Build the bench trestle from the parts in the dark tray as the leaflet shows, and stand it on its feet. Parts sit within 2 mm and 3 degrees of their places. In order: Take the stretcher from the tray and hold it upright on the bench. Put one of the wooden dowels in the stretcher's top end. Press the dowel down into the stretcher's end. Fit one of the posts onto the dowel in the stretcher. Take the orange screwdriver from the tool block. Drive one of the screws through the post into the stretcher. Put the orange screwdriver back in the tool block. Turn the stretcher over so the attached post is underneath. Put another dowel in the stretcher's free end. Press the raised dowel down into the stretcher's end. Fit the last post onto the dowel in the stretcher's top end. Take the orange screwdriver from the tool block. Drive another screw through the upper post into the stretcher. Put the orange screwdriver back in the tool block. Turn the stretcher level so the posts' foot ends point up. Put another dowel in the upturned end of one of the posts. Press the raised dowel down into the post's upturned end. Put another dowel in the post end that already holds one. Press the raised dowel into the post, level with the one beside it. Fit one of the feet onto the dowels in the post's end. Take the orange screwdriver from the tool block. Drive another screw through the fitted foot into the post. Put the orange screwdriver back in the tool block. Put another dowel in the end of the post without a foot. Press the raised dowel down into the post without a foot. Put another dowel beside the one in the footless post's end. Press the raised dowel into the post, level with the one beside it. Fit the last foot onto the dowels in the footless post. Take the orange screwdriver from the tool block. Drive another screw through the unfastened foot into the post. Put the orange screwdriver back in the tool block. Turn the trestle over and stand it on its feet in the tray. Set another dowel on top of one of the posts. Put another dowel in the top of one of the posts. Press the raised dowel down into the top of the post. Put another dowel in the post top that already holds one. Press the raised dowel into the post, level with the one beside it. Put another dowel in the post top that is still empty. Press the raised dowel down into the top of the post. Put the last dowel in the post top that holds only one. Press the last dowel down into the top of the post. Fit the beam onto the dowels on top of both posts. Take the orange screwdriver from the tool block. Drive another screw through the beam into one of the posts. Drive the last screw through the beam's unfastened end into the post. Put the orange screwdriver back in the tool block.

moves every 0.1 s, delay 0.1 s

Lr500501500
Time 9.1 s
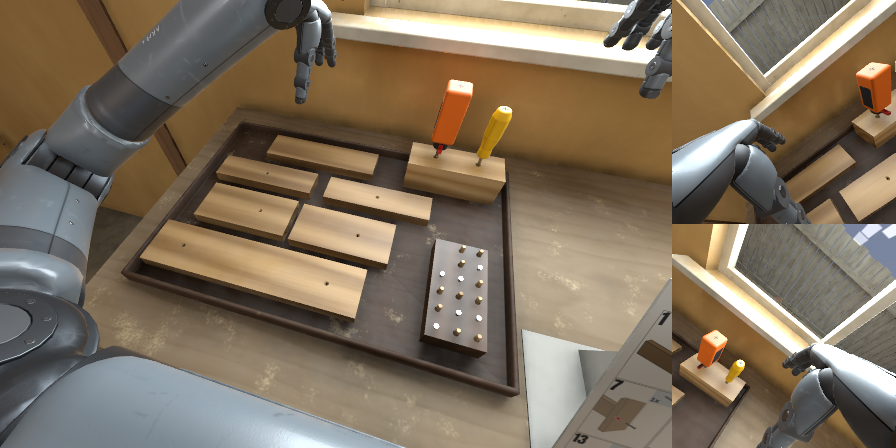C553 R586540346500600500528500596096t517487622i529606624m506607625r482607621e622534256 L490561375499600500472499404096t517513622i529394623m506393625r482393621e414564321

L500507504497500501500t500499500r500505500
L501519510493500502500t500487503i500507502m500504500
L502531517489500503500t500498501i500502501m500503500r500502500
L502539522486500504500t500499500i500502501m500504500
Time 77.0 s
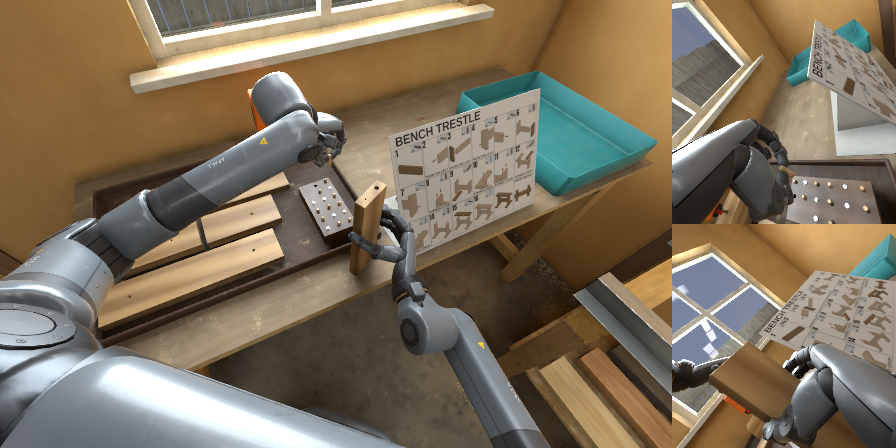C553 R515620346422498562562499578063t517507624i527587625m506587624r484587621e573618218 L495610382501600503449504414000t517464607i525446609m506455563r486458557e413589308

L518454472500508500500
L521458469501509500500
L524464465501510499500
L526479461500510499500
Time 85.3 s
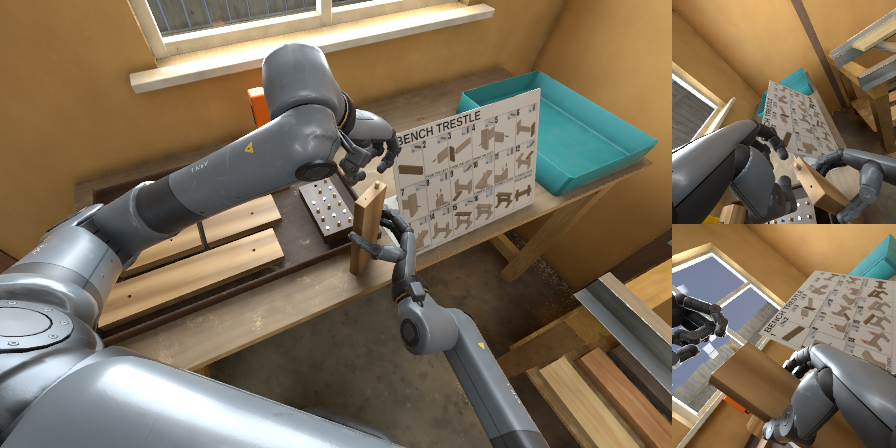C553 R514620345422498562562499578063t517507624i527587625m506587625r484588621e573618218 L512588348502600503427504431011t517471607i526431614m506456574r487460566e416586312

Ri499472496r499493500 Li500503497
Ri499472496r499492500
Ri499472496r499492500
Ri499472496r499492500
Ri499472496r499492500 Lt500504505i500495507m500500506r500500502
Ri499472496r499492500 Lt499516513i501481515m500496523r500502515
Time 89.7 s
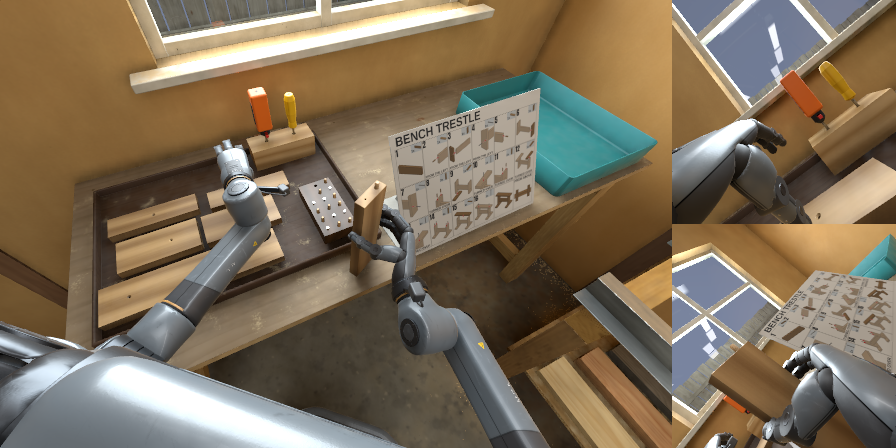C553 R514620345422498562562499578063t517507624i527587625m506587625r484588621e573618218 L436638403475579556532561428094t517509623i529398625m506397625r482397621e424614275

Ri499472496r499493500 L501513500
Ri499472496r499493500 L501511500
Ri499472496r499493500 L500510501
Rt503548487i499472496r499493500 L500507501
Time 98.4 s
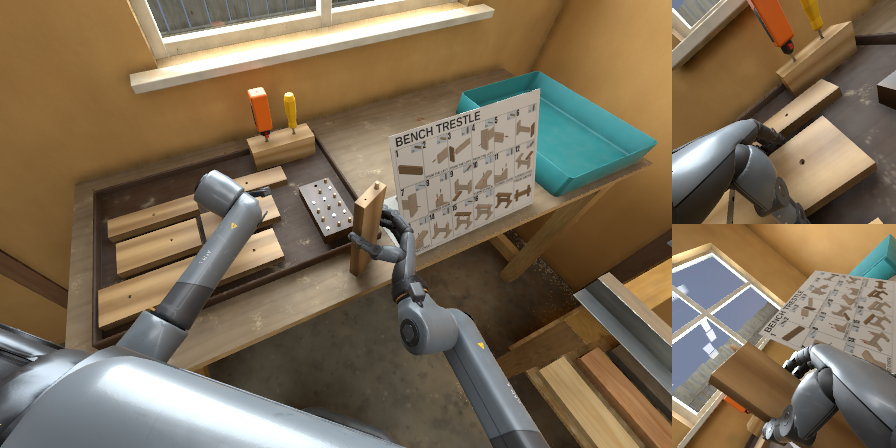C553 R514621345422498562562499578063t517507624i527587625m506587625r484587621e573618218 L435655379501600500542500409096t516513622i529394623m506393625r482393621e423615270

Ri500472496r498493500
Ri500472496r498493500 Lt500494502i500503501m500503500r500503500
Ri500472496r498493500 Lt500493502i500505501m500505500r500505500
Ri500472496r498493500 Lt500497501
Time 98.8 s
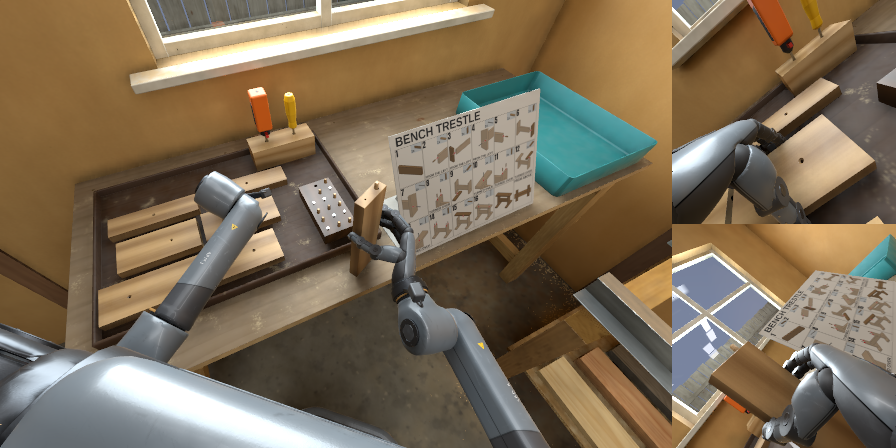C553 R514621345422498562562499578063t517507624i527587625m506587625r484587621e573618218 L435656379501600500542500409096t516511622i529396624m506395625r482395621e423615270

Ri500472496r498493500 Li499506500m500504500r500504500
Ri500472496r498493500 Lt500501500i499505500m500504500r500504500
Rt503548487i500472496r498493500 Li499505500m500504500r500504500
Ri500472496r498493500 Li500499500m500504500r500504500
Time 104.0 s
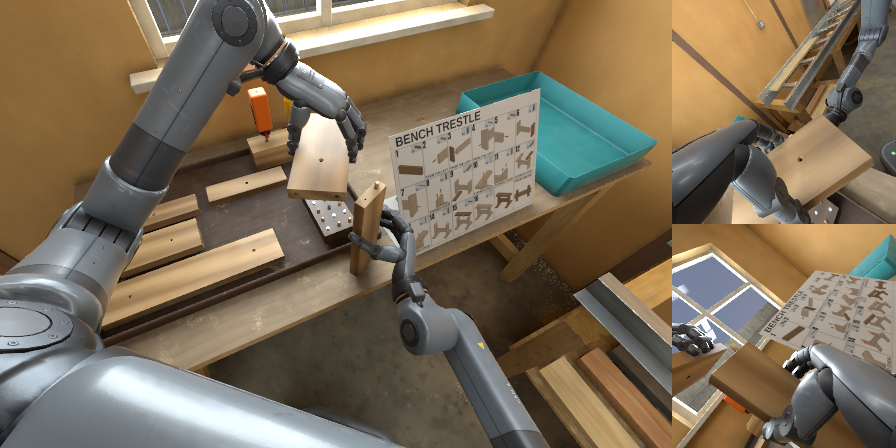C553 R515621345422498562562499578063t517507624i527587625m506587625r484587621e573618218 L495583356499600500401499512084t517504624i528404625m506403625r483403621e417585313

Ri500472496r498493500 L540505486500529499500e522484520
Ri500472496r498493500 L539508486500528499500e528488518
Ri500472496r498493500 L531507489500522500500e527494513
Ri500472496r498493500 L521505492500514500500e517493509
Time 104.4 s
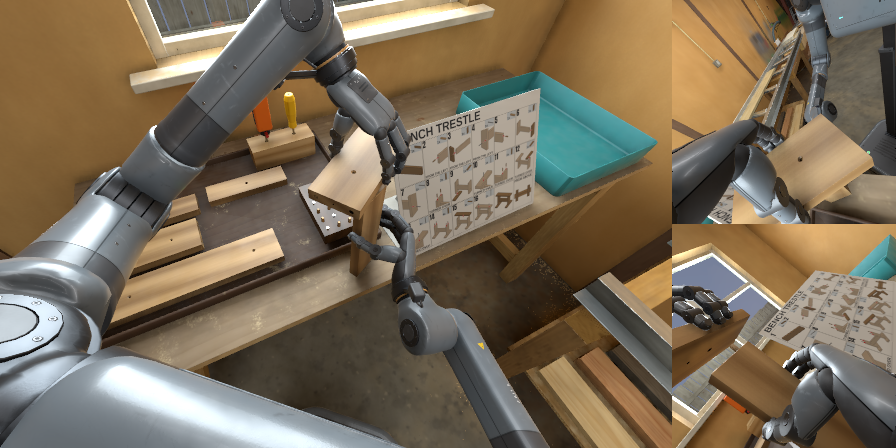C553 R514620345422498562562499578063t517507624i527587625m506587625r484587621e573618218 L511585350499600500415499552084t517504624i528404625m506403625r483403621e427578321

Ri500472496r498493500 L511502496500508500500e505491506
Ri500472496r498493500 L504501499t502452497i498531499r500509501e499491504
Ri500472496r498493500 L501500500500501499500e499495502
Ri500472496r498493500 L501499501
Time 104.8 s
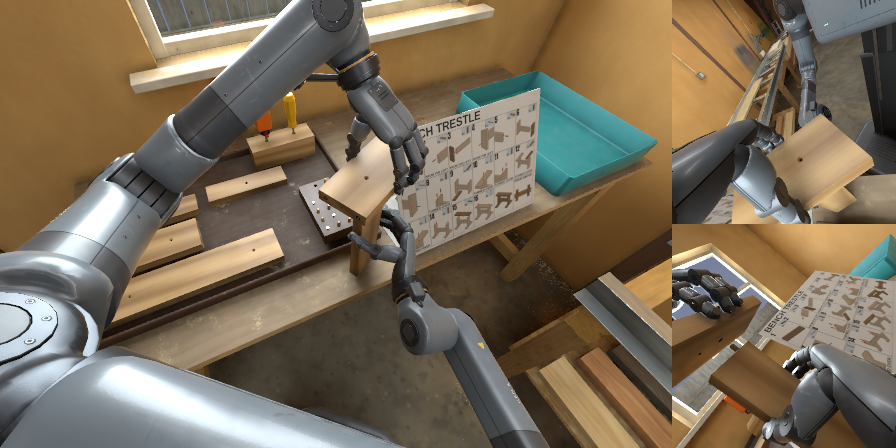C553 R514620345422498562562499578063t517507624i527587625m506587625r484587621e573618218 L515586348499600500421499561084t516504624i528404625m506403625r483403621e431575325

Ri500472496r498493500
Ri500472496r498493500
Ri500472496r498493500
Ri500472496r498493500
Ri500472496r498493500 L500500501
Ri500472496r498493500 L501504501498500501500
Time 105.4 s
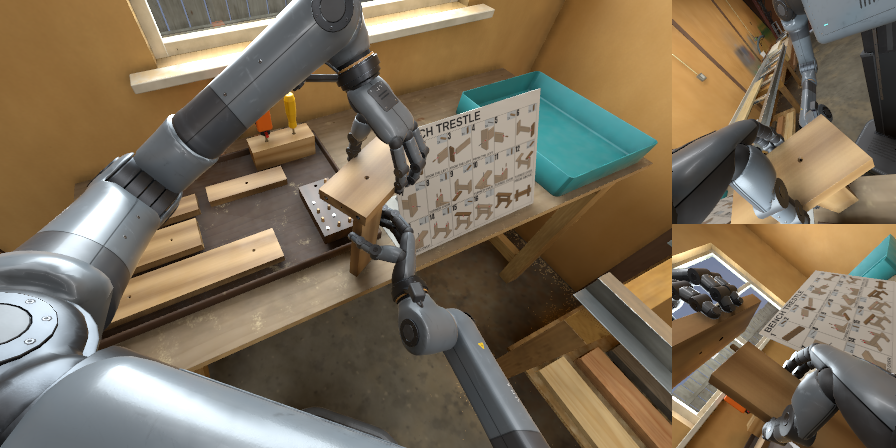C553 R514620345422498562562499578063t517507624i527587625m506587625r484587621e573618218 L515586348500600500421500561084t516504624i528404625m506403625r483403621e431575324

Ri500472496r498493500 L502508501497500501500
Ri500472496r498493500 L502507501
Ri500472496r498493500 L500504501499500500500
Ri500472496r498493500
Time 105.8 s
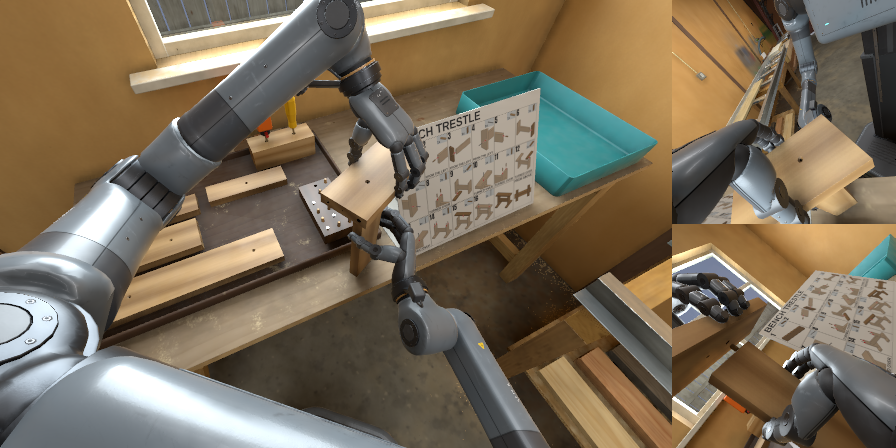C553 R514620345422498562562499578063t517507624i527587625m506587625r484587621e573618218 L516589348499600497421501561084t516504624i528404625m506403625r483403621e432576324

Ri500472496r498493500 L500501501
Ri500472496r498493500 L501502501
Ri500472496r498493500 L501503500
Ri500472496r498493500 L500504500
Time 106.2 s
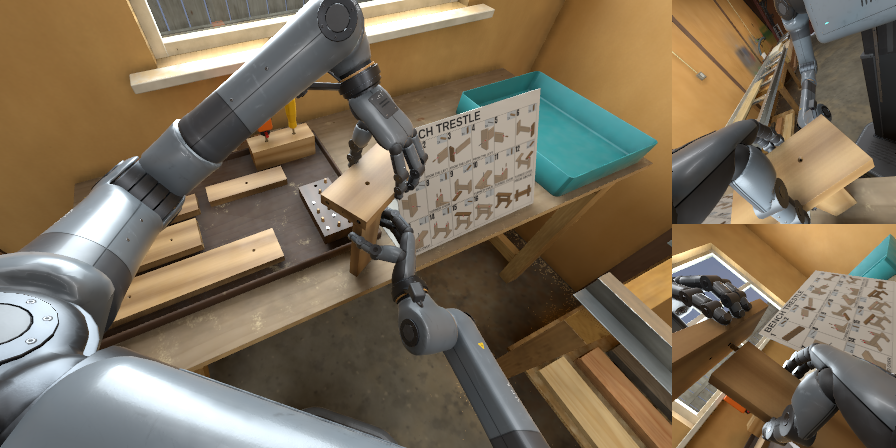C553 R514621345422498562562499578063t517507624i527587625m506587625r484587621e573618218 L516590348499600497421501561084t516504624i528404625m506403625r483403621e432576324

Ri500472496r498493500 L500504501
Ri500472496r498493500 L500505501
Ri500472496r498493500 L500505501
Ri500472496r498493500 Lt504452498i498530499r500509501
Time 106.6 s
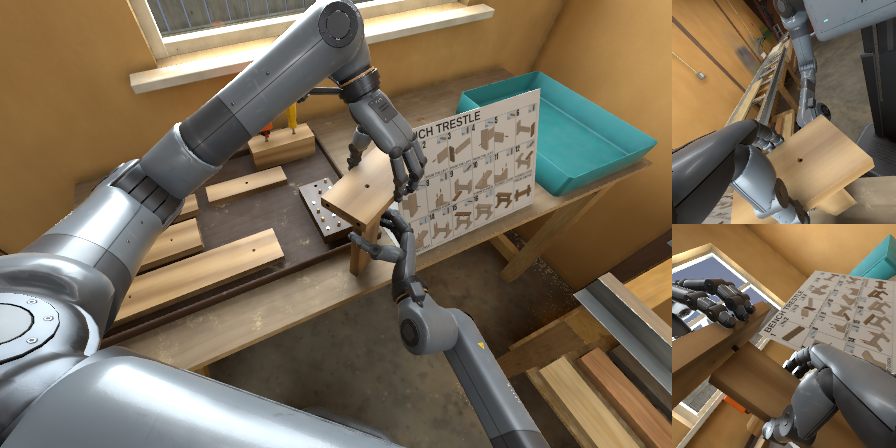C553 R515621345422498562562499578063t517507624i527587625m506587625r484587621e573618218 L516592348499600497421501561084t516504624i528404625m506403625r483403621e432577324

Ri500472496r498493500
Ri500472496r498493500
Ri500472496r498493500
Ri500472496r498493500
Ri500472496r498493500
Ri500472496r498493500 L500503501
Ri500472496r498493500 L500504501
Ri500472496r498493500 L500506501
Ri500472496r498493500 L500508501
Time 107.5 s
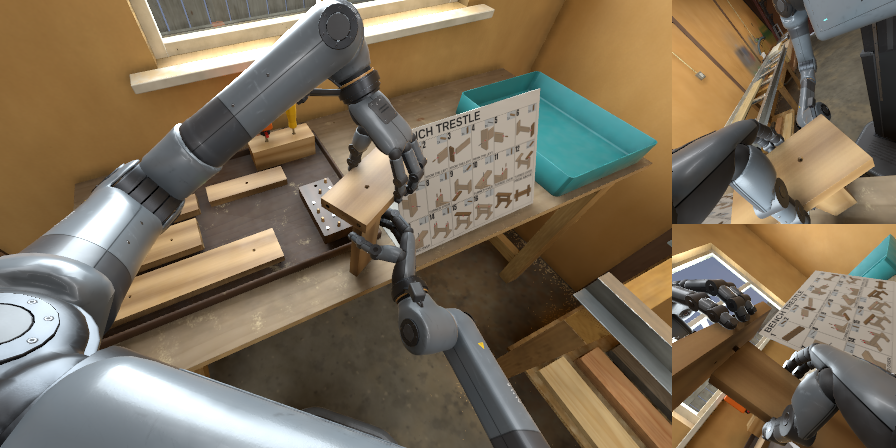C553 R514621346422498562562499578063t517507624i527587625m506587625r484588621e573618218 L516592348499600497421501561084t516505624i528404625m506404625r483403621e432577324

Ri500472496r498493500 L499509501
Ri500472496r498493500 L499510501
Ri500472496r498493500 L500512502
Ri500472496r498493500 L500513502
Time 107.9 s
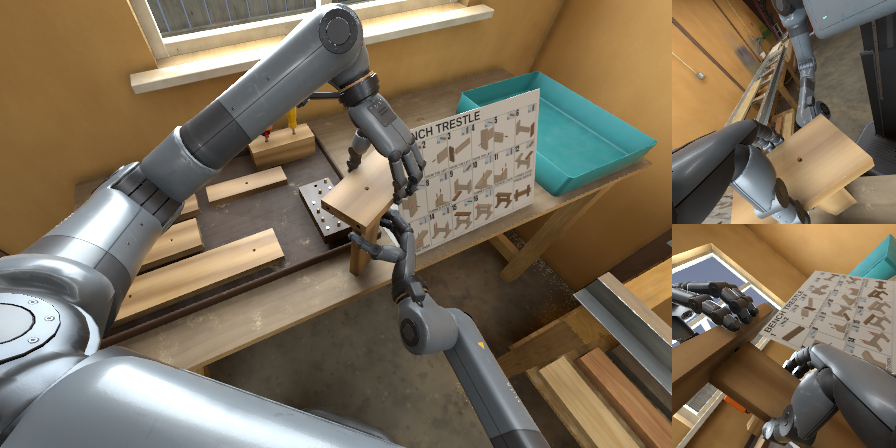C553 R514621346422498562562499578063t517507624i527587625m506587625r484588621e573618218 L516593348499600498421501561084t516505624i528404625m506404625r483403621e431578324

Ri500472496r498493500 L499514501
Ri500472496r498493500 L499516502t503448496m500515499r500507501
Ri500472496r498493500 L499516502
Ri500472496r498493500 L499516502
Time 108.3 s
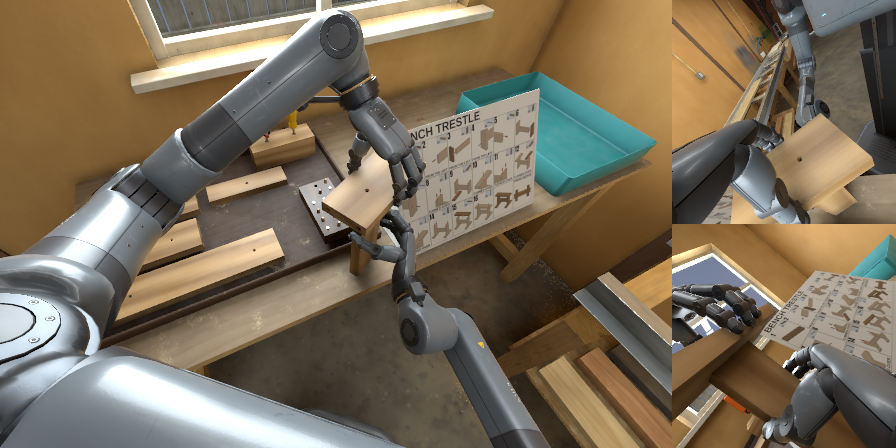C553 R515621346422498562562499578063t517508624i527587625m506587625r484588621e573618219 L516595348500600498421501561084t516504624i528404625m506403625r483403621e431578324

Ri500472496r498493500
Ri500472496r498493500
Ri500472496r498493500
Ri500472496r498493500
Ri500472496r498493500
Ri500472496m499483497r498493500 L499513502
Ri500472496m499483497r497493500 L499508502
Ri500472496m499483497r497493500 L499502502t502458499i498524501m500512500r500505501
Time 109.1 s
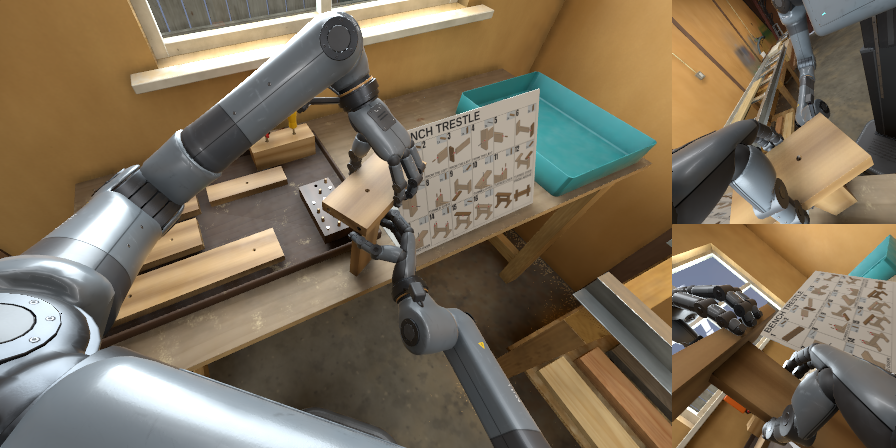C553 R515621346422498562562499578063t517508624i527587625m506587625r484588621e573618219 L516595348500600498421501561084t516504624i528404625m506403624r483403621e431579323

Ri500472496m499483497r497493500 L499501502t501484502i499509501m500505500r500502500
Ri500472496m499483497r497493500 Lt500501500i500499500m500500501r500499500
Rt502548487i500472496m499483497r497493500 Lt500501500m500499500
Ri500472496m499483497r497493500 Lt500501500i500499500m500499500r500499500
Ri500472496m499483497r497493500 Lt500501500i500499500m500498500r500498500
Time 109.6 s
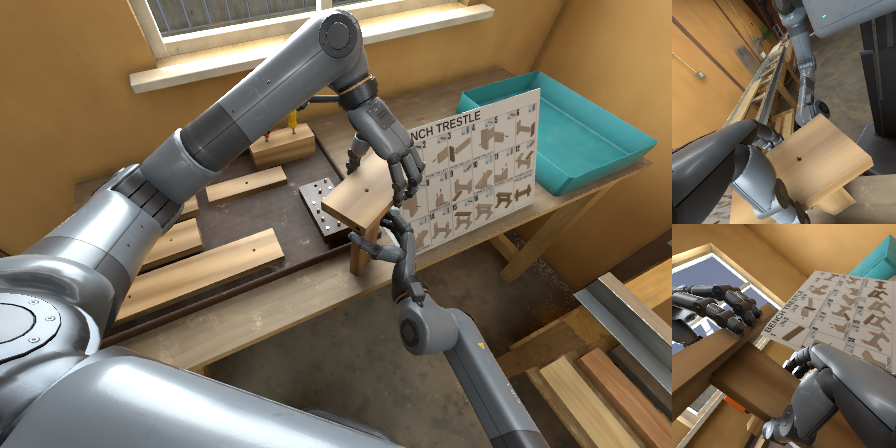C553 R514620345422498562562499578063t517507624i527587625m506587625r484588621e573618218 L516595348499600497421501561089t516507623i528401624m506401624r483401621e431578323

Rt503548487i500472496m499483497r497493500 Lt501503499i500495500m500494500r500495500
Ri500472496m499483497r497493500 Lt501504499i500496500
Ri500472496m499483497r497493500 Lt502505499i500496500r500497500
Ri500472496m499483497r497493500 Lt501502500i500499500
Ri500472496m499483497r497493500 Lr500499500
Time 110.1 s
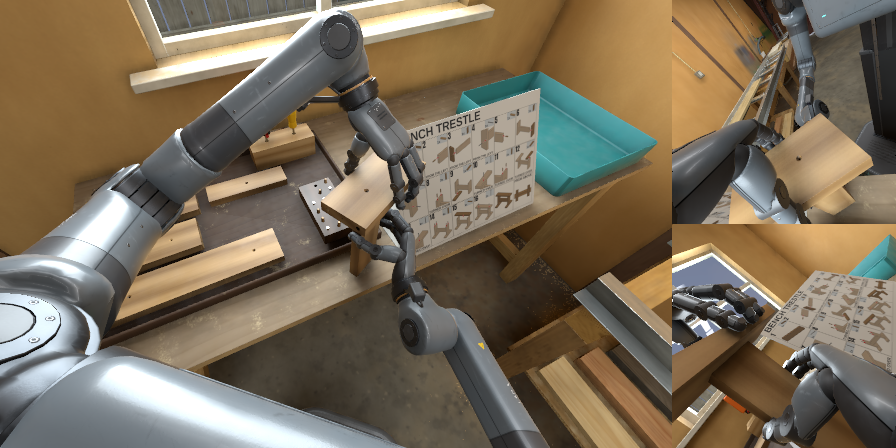C553 R514620345422498562562499578063t517507624i527587625m506587625r484588621e573618218 L516595348499600497421501561096t517512622i529396624m506395624r482396621e431578323

Ri500472496m499483497r497493500
Ri500472496m499483497r497493500 L501500501
Ri500472496m499483497r497493500 L501495501t500499500i500501500
Ri500472496m499483497r497493500 L500489501
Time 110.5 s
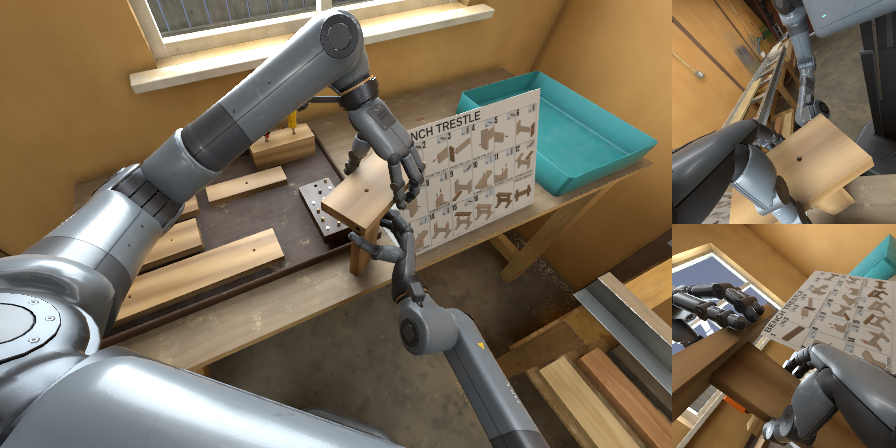C553 R514620345422498562562499578063t517507624i527587625m506587625r484588621e573618218 L516595348499600497421501561096t517512622i529395624m506395624r482395621e431578323

Ri500472496m499483497r497493500 L500480501
Ri500472496m499483497r497493500 L500473501i500499500
Ri500472496m499483497r497493500 L500472501
Ri500472496m499483497r497493500 L499476502500499500500t500496501i500505501m500503500r500502500
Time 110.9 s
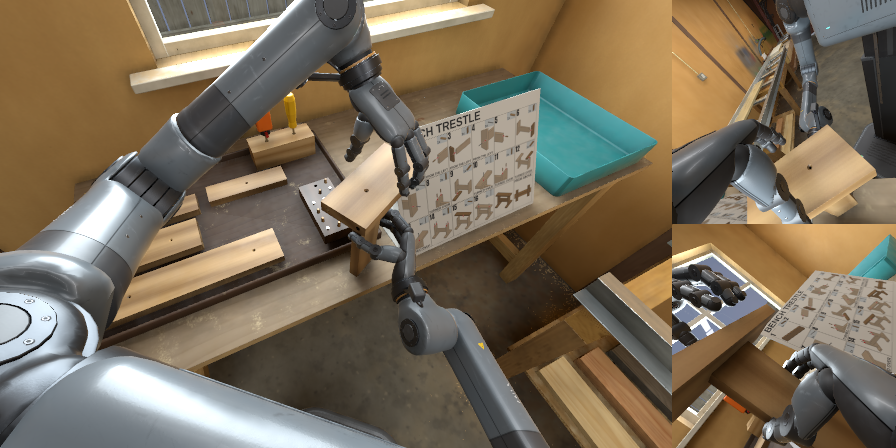C553 R514620345422498562562499578063t517507624i527587625m506587625r484588621e573618218 L516586348499600497421501561096t517511622i529396624m506395624r482395621e432575325

Ri500472496m499483497r497493500 L493487510500492500500t500491501i499512501m500508500r501507500
Ri500472496m499483497r497493500 L485496521500484500500t500487501i499512500m500513500r501512500
Ri500472496m499483497r497493500 L478501530499476500500i499510500m500513501r501512500
Ri500472496m499483497r497493500 L473502536500470500500i500504499m500511500r501511500
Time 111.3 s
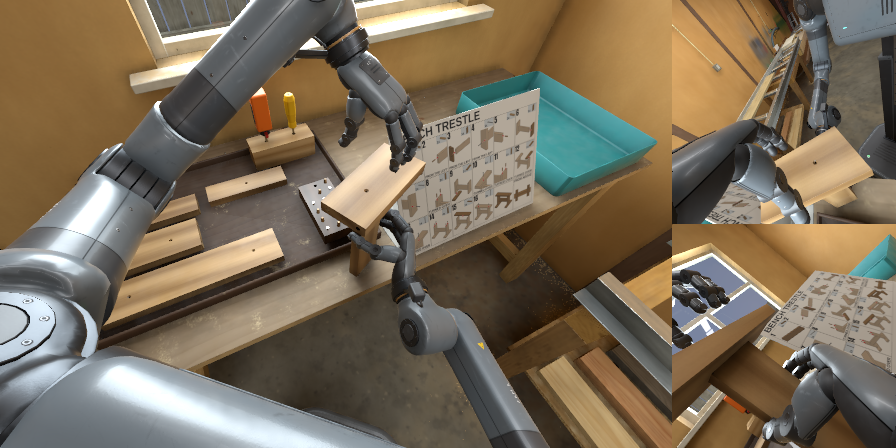C553 R514620345422498562562499578063t517507624i527587625m506587625r484588621e573618218 L513580352499600497414500551082t517504623i528407625m506403624r483402621e430572326

Ri500472496m499483497r497493500 L471502539500469501500i500505500m500505500r500505500
Ri500472496m499483497r497493500 L471502539500469501500t499498498m500503500r500504500
Ri500472496m499483497r497493500 L472503539500468500500t499499500i500505500m500503500
Ri500472496m499483497r497493500 L472504538501468500500t500485500i499510500m500506499
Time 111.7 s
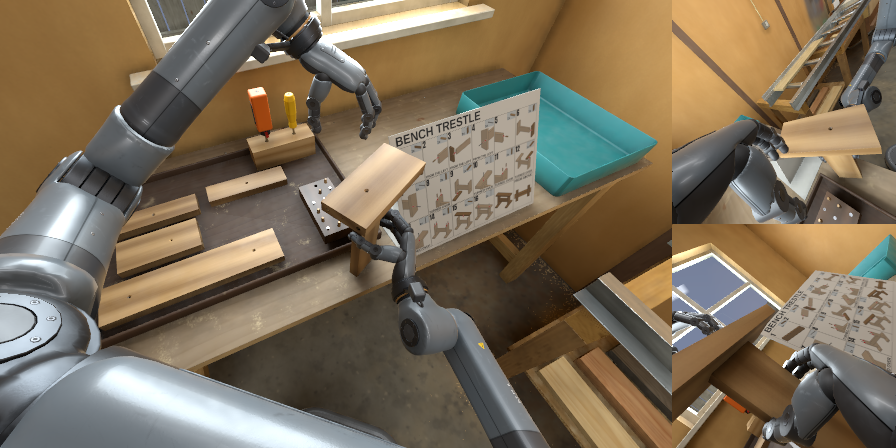C553 R514620345422498562562499578063t517507624i527587625m506587625r484588621e573618218 L499580370500600496400500502066t517496624i527414625m506413625r484413621e420572322

Ri500472496m499483497r497493500 L471505538501469501500t500499500i500501500m500501500
Ri500472496m499483497r497493500 L471506538501469501500t500500499i500497500m500498500
Ri500472496m499483497r497493500 L471506539501468501500
Ri500472496m499483497r497493500 L472507538500468501500t500501500
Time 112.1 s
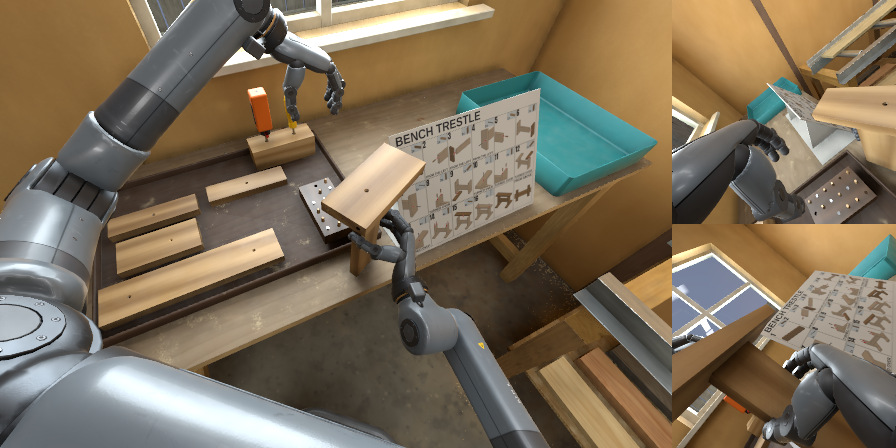C553 R514620345422498562562499578063t517507624i527587625m506587625r484588621e573618218 L487582386500600497410499456060t517492623i527416625m506415624r484413621e413571318

Ri500472496m499483497r497493500 L473508538500468500500
Ri500472496m499483497r497493499 L473510538501469501500
Ri500472496m499483497r497493499 L472511538501469501500
Ri500472496m499483497r497493500 L472511538501468501500
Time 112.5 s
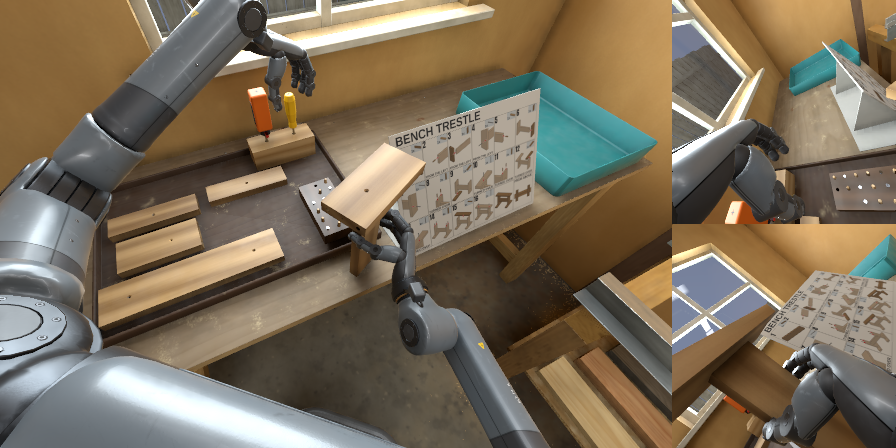C553 R514620345422498562562499578063t517507624i527587625m506587625r484588621e573618218 L476585401501600497436498423061t517492624i527415625m506414624r484413621e412571317

Ri500472496m499483497r497493500 L473512537501468501500
Ri500472496m499483497r497493500 L474512537501468501500
Ri500472496m499483497r497493500 L474513537500469501500
Ri500472496m499483497r497493500 L474514538500469501500
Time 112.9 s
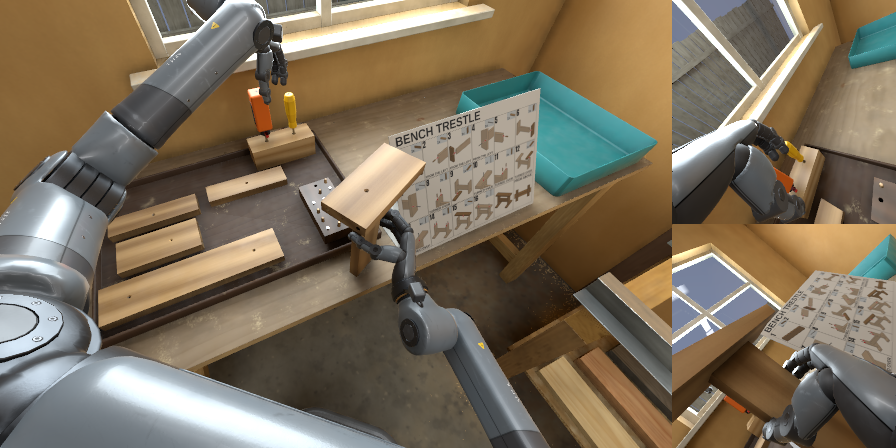C553 R514620345422498562562499578063t517507624i527587625m506587625r484588621e573618218 L462590418501600498485499401061t517492624i527415625m506414624r484413621e415570320

Ri500472496m499483497r497493500 L474515537501468501500
Ri500472496m499483497r497493500 L475514536501469502500
Ri500472496m499483497r497493500 L481511528501476502500
Ri500472496m499483497r497493500 L488507519501484501500
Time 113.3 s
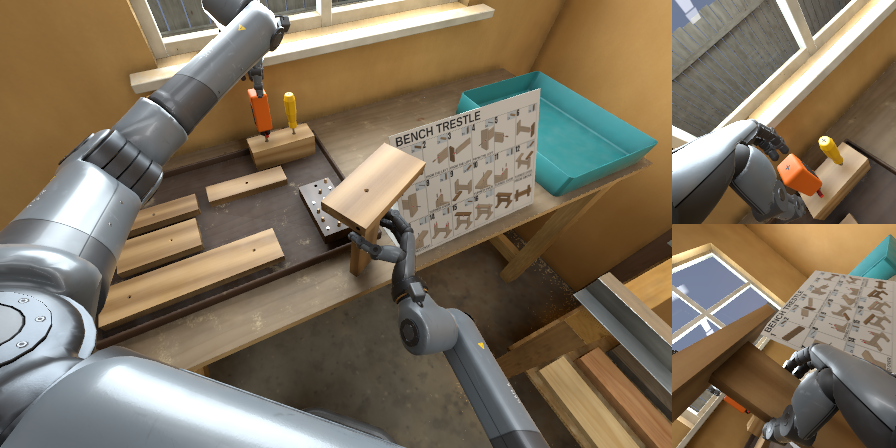C553 R514620345422498562562499578063t517507624i527587625m506587625r484588621e573618218 L450596434501600499530499405061t517492624i527415625m506414624r484413621e427567326

Ri500472496m499483497r497493500 L494505510501491501500
Ri500472496m499483497r497493500 L498502505500496501500
Ri500472496m499483497r497493500 L500502503
Ri500472496m499483497r497493500 L500501502
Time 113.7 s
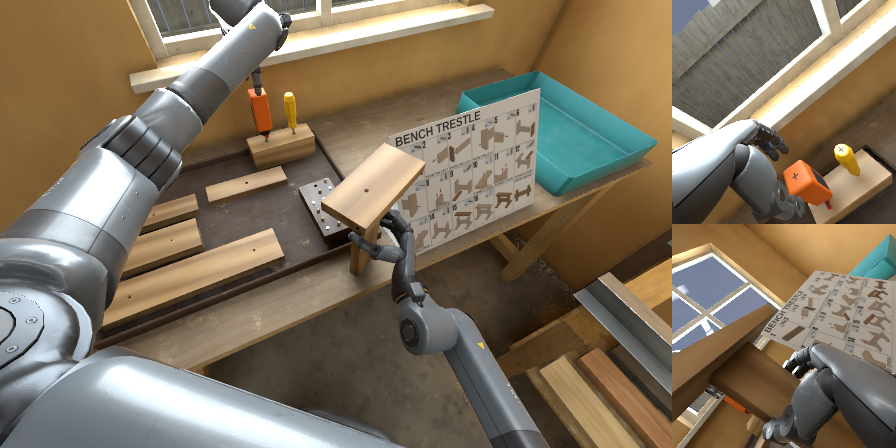C553 R514620345422498562562499578063t517507624i527587625m506587625r484588621e573618218 L447597437500600499541499409061t517492624i527415625m506414624r484413621e434564329

Ri500472496m499483497r497493500
Ri500472496m499483497r497493500
Ri500472496m499483497r497493500
Ri500472496m499483497r497493500
Rt504548487i500472496m499483497r497493500
Ri500472496m499483497r497493500 L500506501501500500500
Ri500472496m499483497r497493500 L500513501501500501500
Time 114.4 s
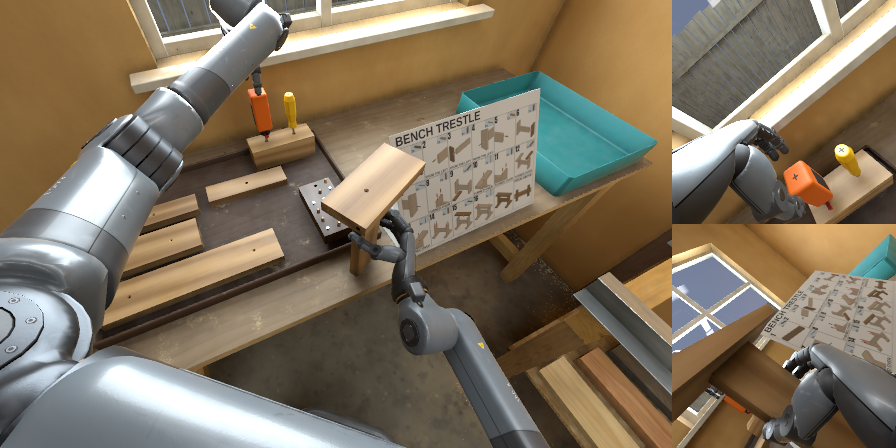C553 R514620345422498562562499578063t517507624i527587625m506587625r484588621e573618218 L447597438500600499541499409061t517492624i527415625m506414624r484413621e434564329

Ri500472496m499483497r497493500 L500521501
Ri500472496m499483497r497493500 L500526502501501501500
Ri500472496m499483497r497493500 L501528502
Ri500472496m499483497r497493500 L500530501500500500500
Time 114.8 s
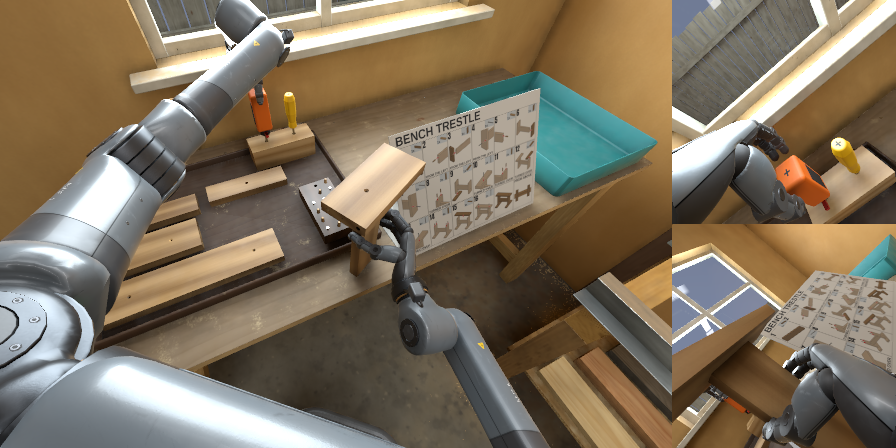C553 R514621345422498562562499578063t517507624i527587625m506587625r484588621e573618218 L447605438498600501540501409061t517492624i527415625m506414624r484413621e434568328

Ri500472496m499483497r497493500 L500530501
Ri500472496m499483497r497493500 L500530501
Ri500472496m499483497r497493500 L500524501
Ri500472496m499483497r497493500 L500517501
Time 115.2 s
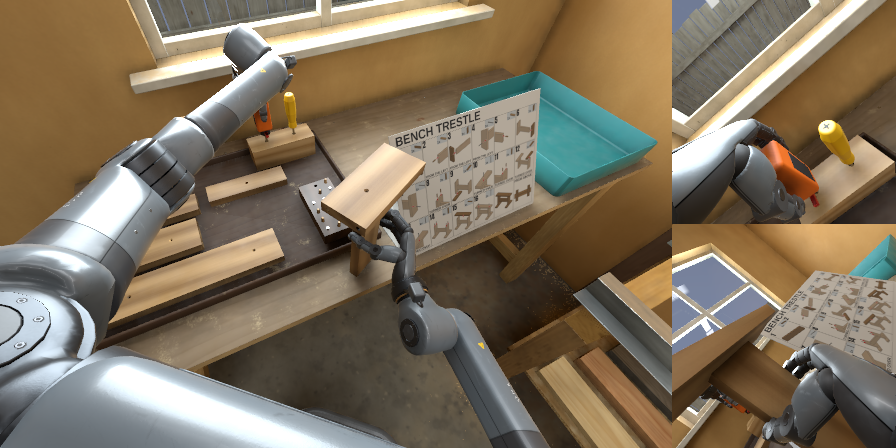C553 R514621345422498562562499578063t517507624i527587625m506587625r484588621e573618218 L447617438498600501540501409061t517492624i527415625m506414624r484413621e437572327

Ri500472496m499483497r497493500 L500509501
Ri500472496m499483497r497493500
Ri500472496m499483497r497493500
Ri500472496m499483497r497493500 Li500503500m500502500r500502500
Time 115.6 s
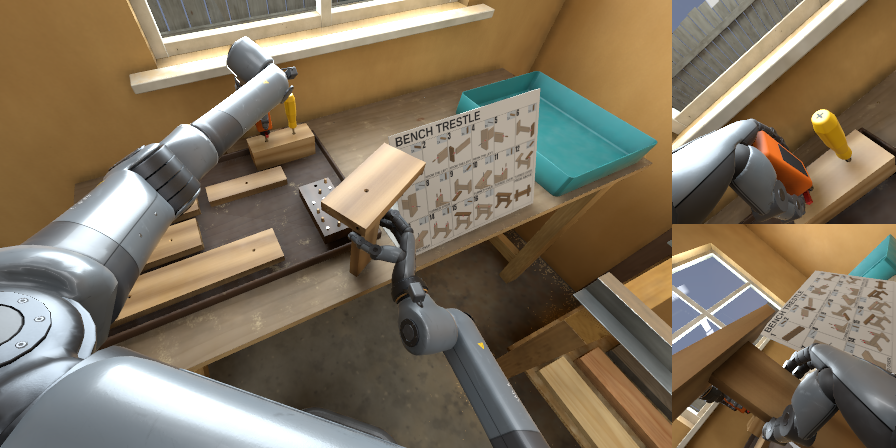C553 R514621345422498562562499578063t517507624i527587625m506587625r484588621e573618218 L447622438499600501540501409061t517492624i527415625m506414624r484413621e438573327

Ri500472496m499483497r497493500 Li499505500m500505500r500505500
Ri500472496m499483497r497493500
Ri500472496m499483497r497493500 Li500505500m500505500r500505500
Ri500472496m499483497r497493500 Li500505500m500505500r500505500
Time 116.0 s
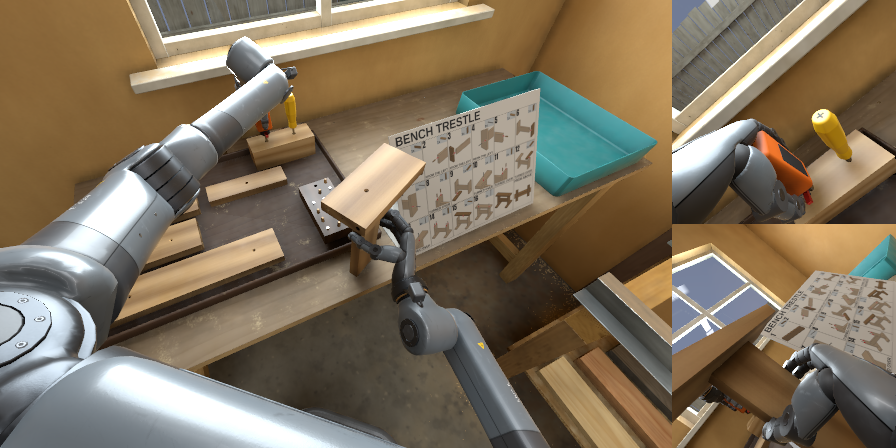C553 R514621345422498562562499578063t517507624i527587625m506587625r484588621e573618218 L447622438499600501540501409058t517492624i527418625m506417624r484417621e438573327

Ri500472496m499483497r497493500 Li500505500m500505500r500505500
Ri500472496m499483497r497493500 Li500505500m500505500r500505500
Ri500472496m499483497r497493500 Li500505500m500505500r500505500
Ri500472496m499483497r497493500 Li500499500m500505500r500505500
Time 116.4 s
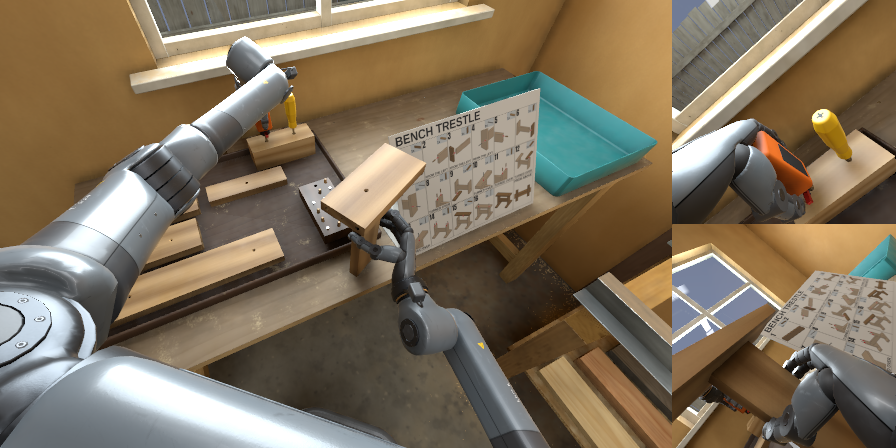C553 R514621345422498562562499578063t517507624i527587625m506587625r484588621e573618218 L447622438499600501540501409051t517492624i526424625m506424624r485423621e438573327

Ri500472496m499483497r497493500 Lt500499500i500501500m500499500r501506500
Ri500472496m499483497r497493500 Lt501483499i499509499m500503499
Ri500472496m499483497r497493500 Lt502465493i498519495m500509497
Ri500472496m499483497r497493500 Lt504454486i498527491m500515495
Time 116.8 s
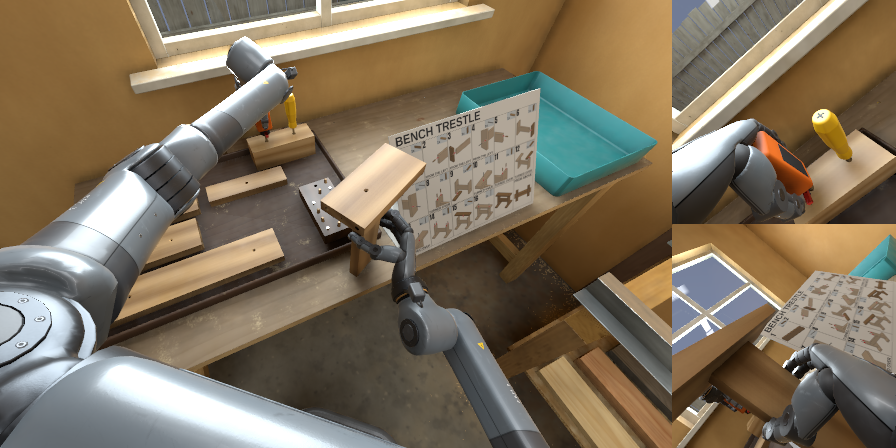C553 R514621345422498562562499578063t517507624i527587625m506587625r484588621e573618218 L447622438498600501540502409046t517488624i526426625m506425625r485430621e438573327

Ri500472496m499483497r497493500 Lt503464488i498527491m500515495
Ri500472496m499483497r497493500 Lt504461485i497532489m500520494r500503500
Ri500472497m499483497r497493500 Lt505461485r501506500
Ri500473497m499483497r497493500 Lm500520494
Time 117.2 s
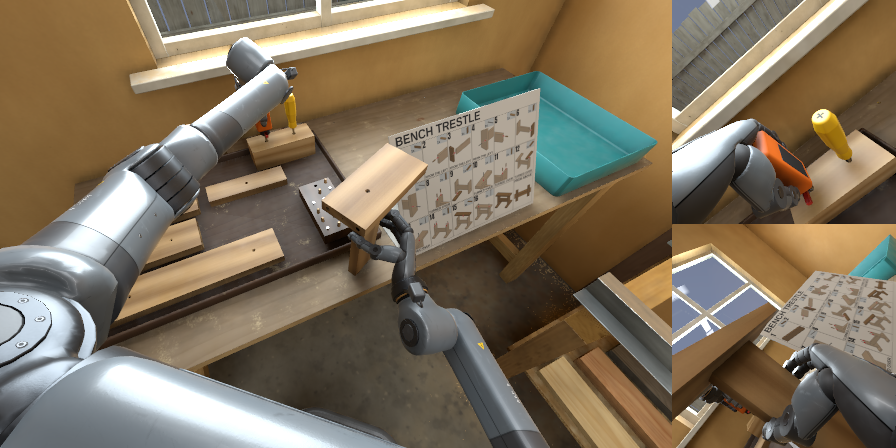C553 R514620345422498562562499578063t517507624i527587625m506587625r484587621e573618218 L447622438499600501540502409035t516479623i526428624m506427624r485431621e437573327

Ri500473497m499483497r497493500
Ri500472496m499483497r497493500
Ri500472496m499483497r497493500
Ri500472496m499483497r497493500
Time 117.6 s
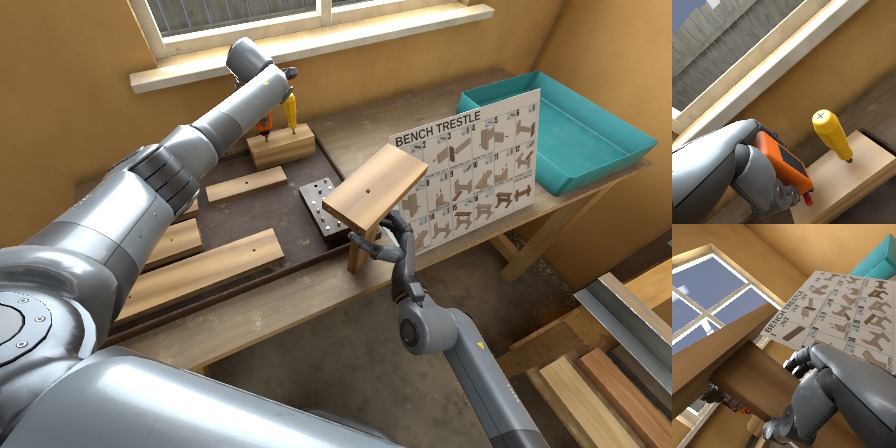C553 R514620345422498562562499578063t517508624i527587625m506587625r484588621e573618218 L447622438498600502540502409035t516480623i526429625m506428625r486437621e437573327

Ri500472496m499483497r497493500 L500500500
Ri500472497m499483497r497493500 L500496500
Ri500472497m499483497r497493500 L501488500e495493502
Ri501472496m499483497r497493500 L501477500
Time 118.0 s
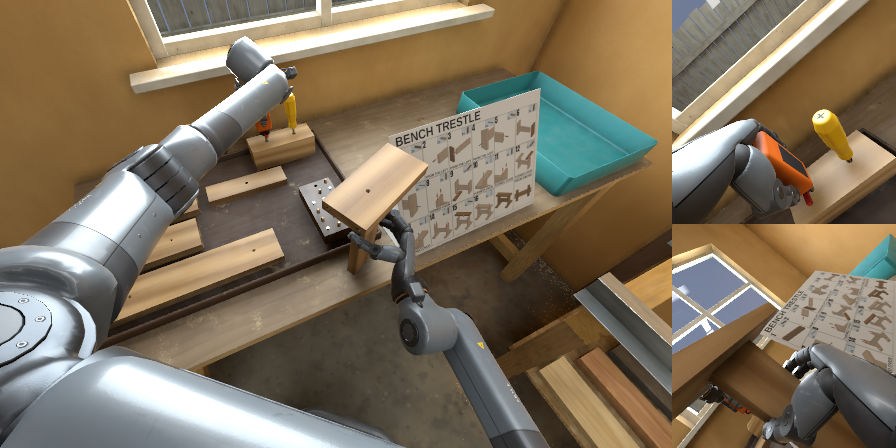C553 R514620345422498562562499578063t517507624i527587625m506587625r484587621e573618218 L447622438498600501540502409035t516480623i526429625m506428625r486437621e437573327

Ri500472496m499483497r497493500 L502468499
Ri501472496m499483497r497493500 L502464499
Ri501472496m499483497r497493500 L502464499
Ri501472496m499483497r497493500 L501466500
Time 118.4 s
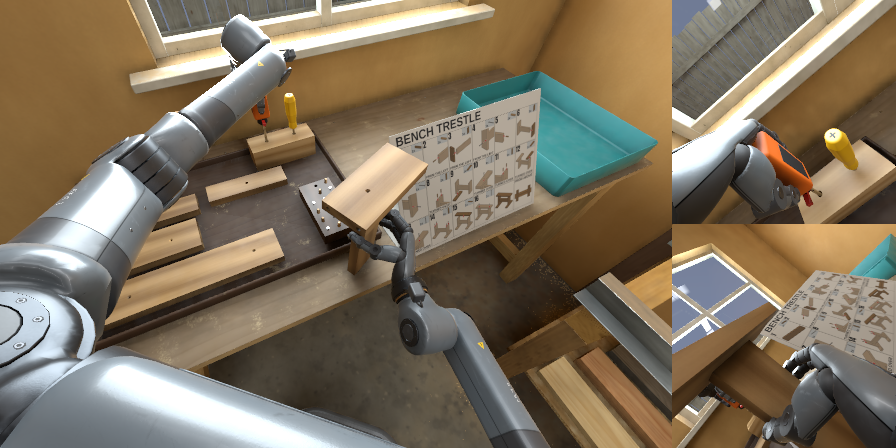C553 R514620345422498562562499578063t517507624i527587625m506587625r484587621e573618218 L447610438498600501540502409035t516480623i526429625m506428625r486437621e434569327

Ri501473496m499483497r497493500 L501471500
Ri501472496m499483497r497493500 L501476500499500500500
Ri501473496m499483497r497493500 L507485495499502500500
Ri501473497m499483497r497493500 L517496485499505500500
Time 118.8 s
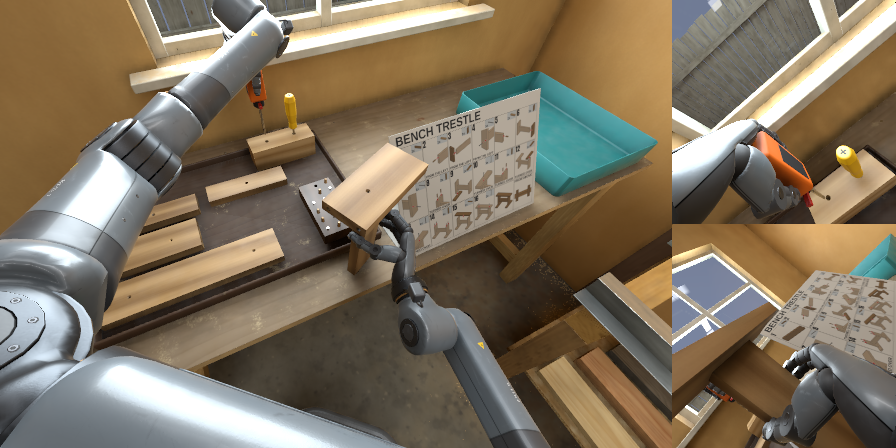C553 R514620345422498562562499578063t517507624i527587625m506587625r484587621e573618218 L447599438498600501540501409035t516481623i526429625m506428625r486437621e434565329

Ri501473497m499483497r497493500 L528505476500508500500
Ri501473497m499483497r497493499 L537508469500511499500e481520487
Ri501472496m499483497r497493499 L543508465500512499500e484519487
Ri501472496m499483497r497493500 L545506463499512500500e489517487
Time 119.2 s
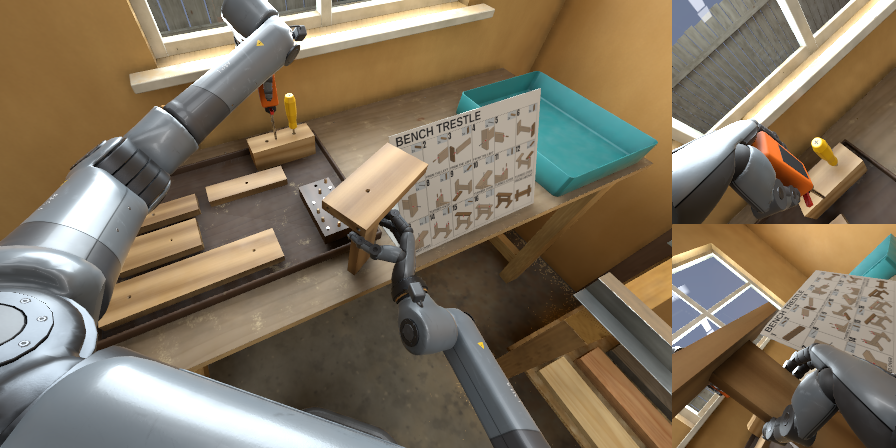C553 R514620345422498562562499578063t517507624i527587625m506587625r484587621e573618218 L458598428499600501530501405035t516481623i526429625m506428625r486437621e428571325

Ri501472496m499483497r497493500 L545506463499512500500t506459484e494515490
Ri501472497m499483497r497493500 L545507463499513499500e496514491
Ri501473497m499483497r497493500 L544511464499513499500
Ri501473496m499483497r497493500 L543514464499512499500
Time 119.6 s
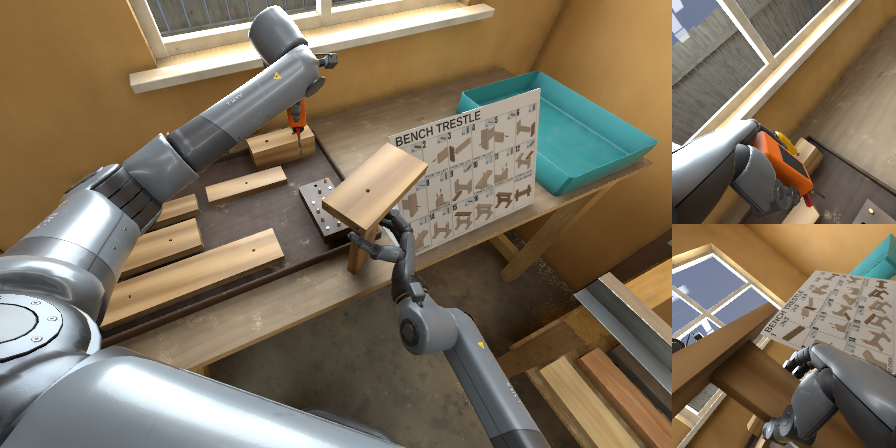C553 R514620345422498562562499578063t517507624i527587625m506587625r484587621e573618218 L477601412499600501512501401035t516481623i526429625m506428625r486437621e424578321

Ri501472496m499483497r497493500 L537515469499511499500
Ri501472496m499483497r497493500 L526511479500508499500
Ri501473497m499483497r497493500 L516507488500505500500
Ri501473497m499483497r497493500 L508504494
